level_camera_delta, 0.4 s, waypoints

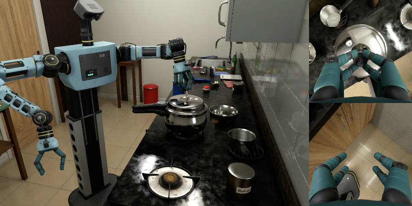R -445 635 810, 18 90 -40, -91 0 -41, 61, tips 19 -39 131, 19 38 131, -19 38 131, -19 -38 131. L 153 389 1133, 21 95 -23, -74 0 -67, 8, tips 19 11 130, 19 -13 130, -19 -12 130, -19 12 130. Base. Camera 735, 0 38 92, 100 1 0

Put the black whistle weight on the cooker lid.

R500500500t500499500i500500500m500499500r500499500 L504502496506500505492t499492497i501512495m501513495r501488494 B500500500
